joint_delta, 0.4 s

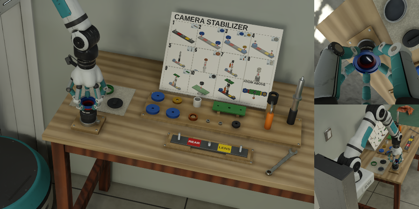R joints 4 44 102 0 34 -18, 591 -38 904, 0 0 -100, 97 23 0, 53, tips 0 -34 146, 33 -11 146, 20 28 146, -20 27 146, -33 -10 146. Torso joints 776. Camera 1318 -1266 2001, -28 74 -61, 92 40 5

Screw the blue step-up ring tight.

R499501498495502999485t500511496i487504495m491488495r509489495l515503494
